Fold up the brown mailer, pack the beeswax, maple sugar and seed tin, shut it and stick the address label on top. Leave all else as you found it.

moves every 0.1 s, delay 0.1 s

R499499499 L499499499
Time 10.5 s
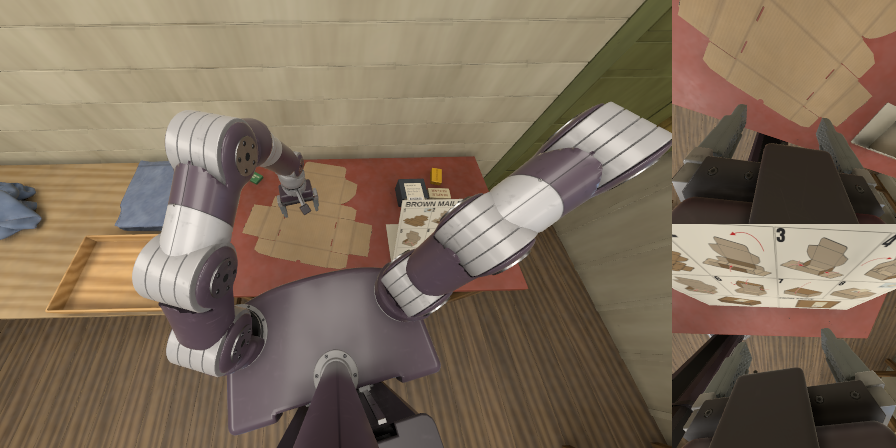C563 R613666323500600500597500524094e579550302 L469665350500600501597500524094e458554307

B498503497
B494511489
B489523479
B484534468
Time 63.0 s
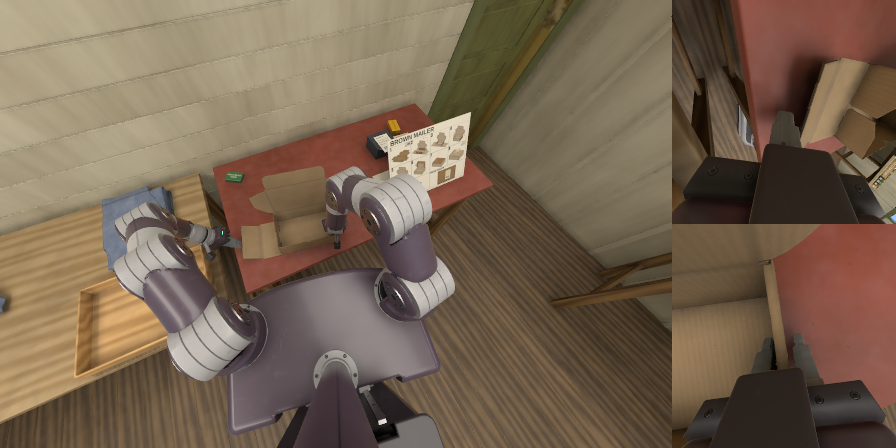C562 R498721370498586551596487525026e507604327 L400722343549586512584449521000e395612310

L527462506
L531457507
L534463508499500500530
L532473508
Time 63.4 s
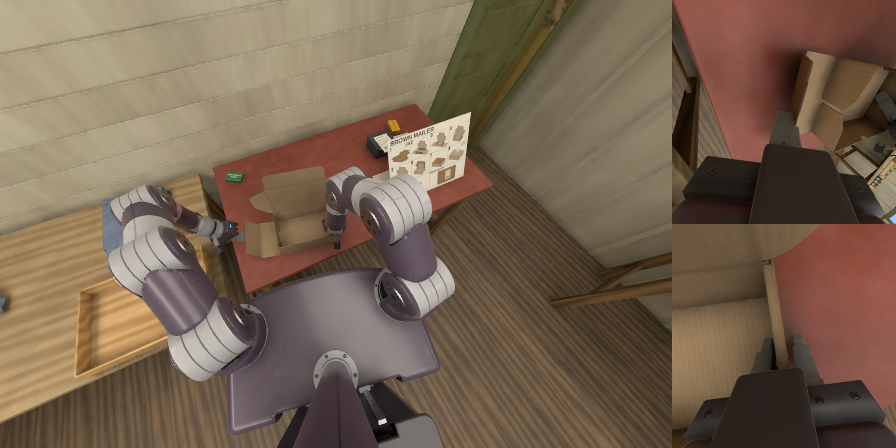C562 R498721370498586551596487525026e507604327 L410709345548587513584450521000e401598313

L529483507500500499540
L527495507500500499540
L529503507500500499532
L536507509
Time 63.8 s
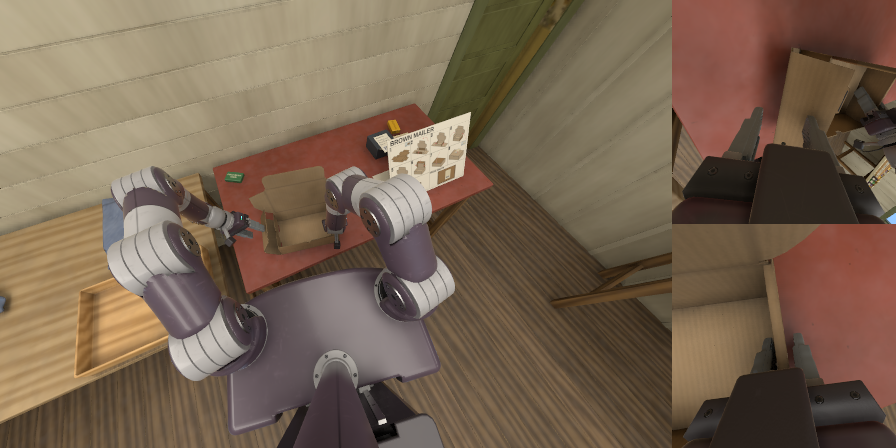C562 R498721370498586551596487525026e506604327 L422702348548587513584450521069e409589316

L538510509500501499490
L532515507
L523515505499500503495
L517507504497500510500
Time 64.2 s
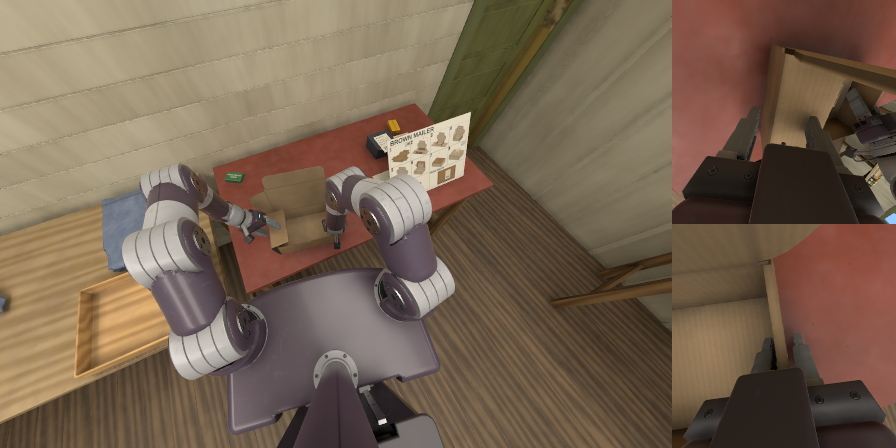C562 R498721369498586551596487525026e506604327 L436706352549586512584450521062e418593320

L512500504497500516500
L507500504497500520500
L502504503499499521495
L499508503502499520500
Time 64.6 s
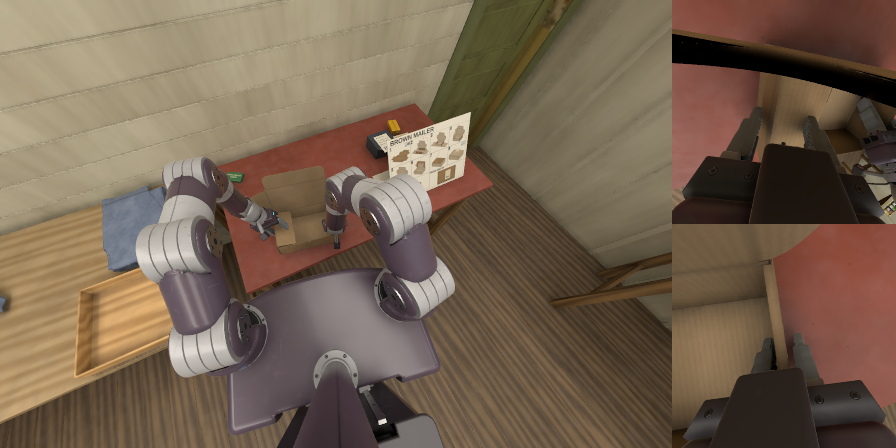C562 R498721370498586551596487525026e506604327 L442708354527596509593472523052e433588324

L498510504506499518494
L498511504509498514500
L498513503511498511500
L498512501510499508500
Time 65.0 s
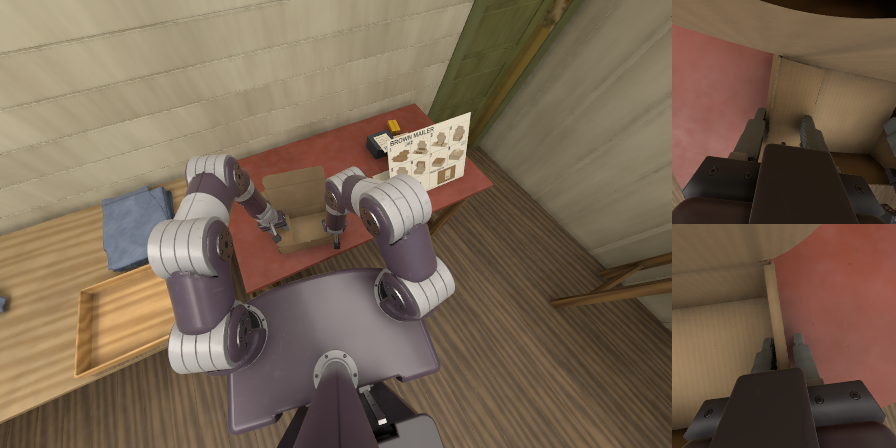C562 R498721370498586551596487525026e506604327 L441712356503598519597492524046e441592320

L498506499506500504500
hold
hold
L500501500
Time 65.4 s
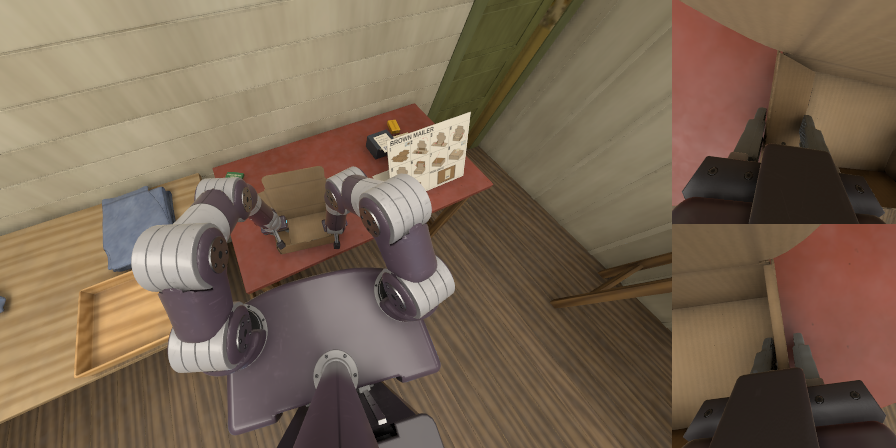C562 R498721370498586551596487525026e506604327 L440714355498597526597495524046e443595314

hold
Le501499505
L500500500500500501500e501499506
L500500500500500501497e500500502
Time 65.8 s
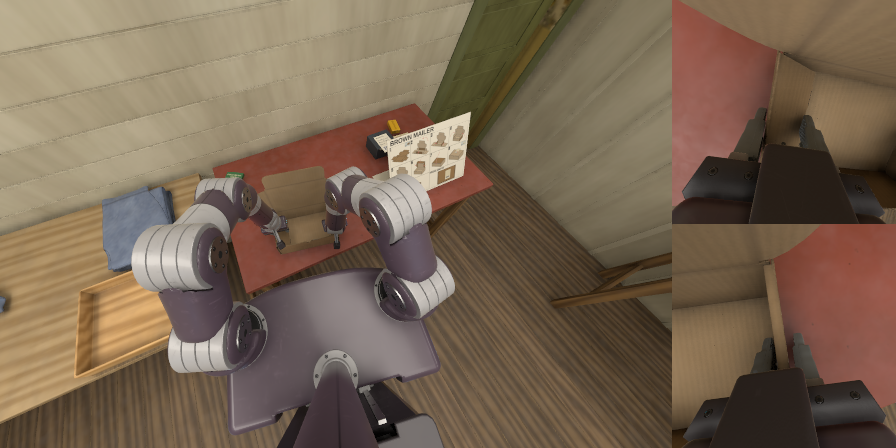C562 R498721370498586551596487525026e506604327 L440714356498597526597495524046e443595315

L499505500507500501506
L498512501516499501505
L499512501519499504500
L499509500517499508507
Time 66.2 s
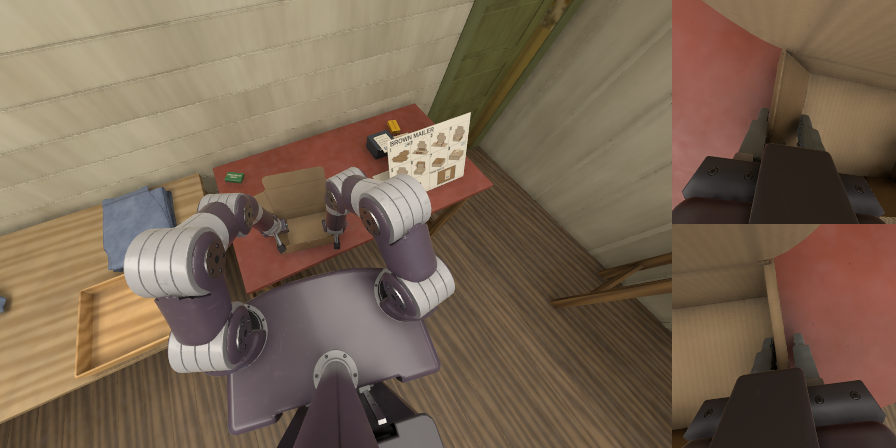C562 R498721370498586551596487525026e506604327 L439718356496592538597495525039e444605301

L500506501511500508500
L498505499504500505490
L496503498
L495503498501500501490
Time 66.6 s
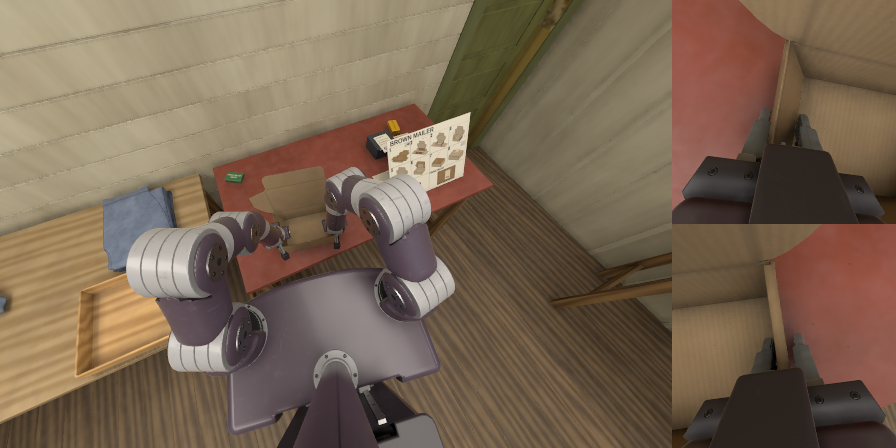C562 R498721370498586551596487525026e506604327 L439719356488586549597499524034e446606301

L493503497501500500490
L494502498501500500490
L494502498501500501490
L496502498501500501490
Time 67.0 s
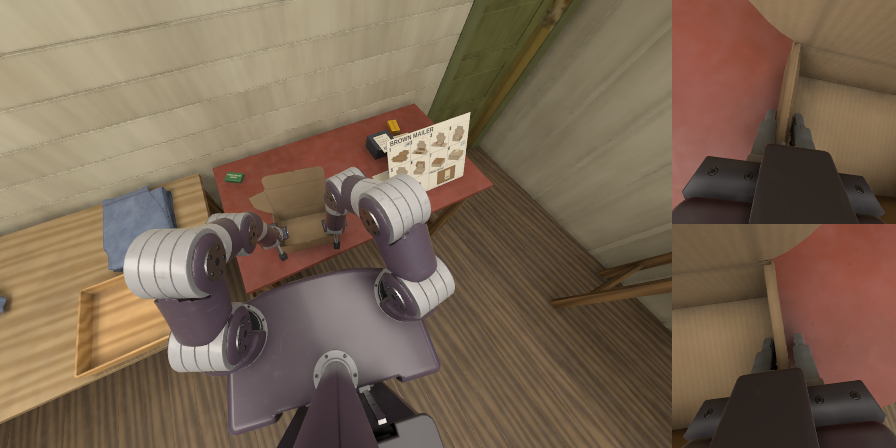C562 R498721370498586551596487525026e506604327 L437719356488586549597499524019e444606300

L498502499500500501491
L499502499500500501492
L499501499500500501492
L499501499500500501493
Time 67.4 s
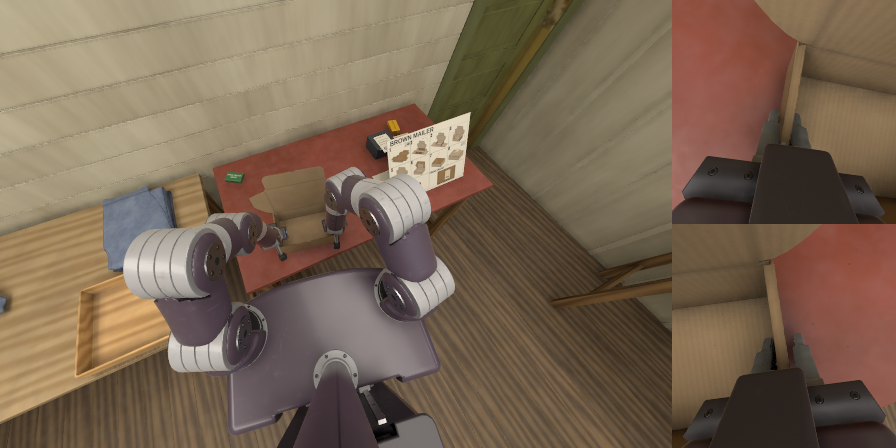C562 R498721370498586551596487525026e506604327 L437719356488586550597499524015e444606301

hold
hold
hold
hold
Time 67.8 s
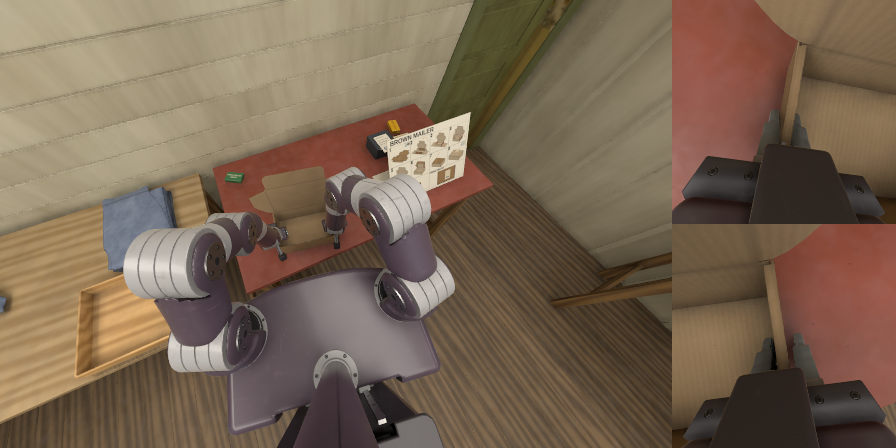C562 R498721370498586551596487525026e506604327 L436719356488586550597500524014e444606301

hold
hold
hold
hold
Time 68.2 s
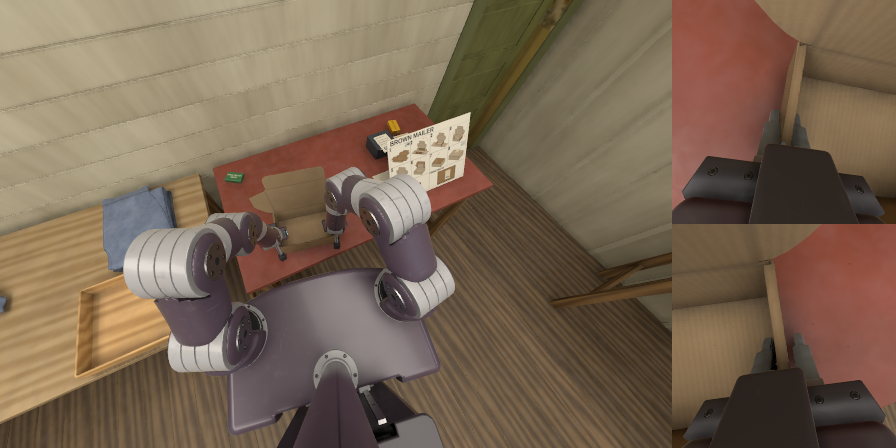C562 R498721370498586551596487525026e506604327 L436719355488586550597500524013e444606301

hold
hold
hold
hold
